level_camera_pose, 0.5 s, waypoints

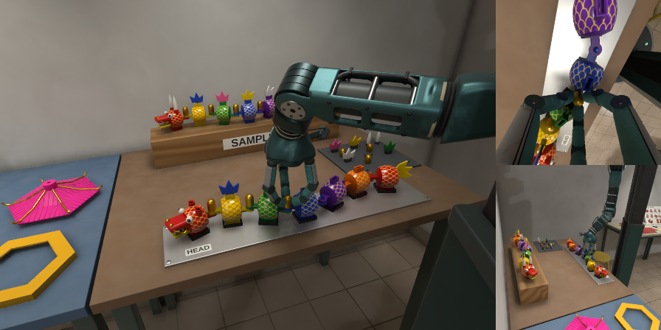R 64 340 483, -1 100 -2, 8 -2 -100, 15, tips 0 -17 151, 15 8 151, -12 7 151. Base. Camera 1187, -2 47 88, 100 5 0
R516585371499600498508498400015t500500500i500500500m500500500 B500500500

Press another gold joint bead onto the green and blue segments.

R520575374499600498502498400014t500500499i500500499m502499499
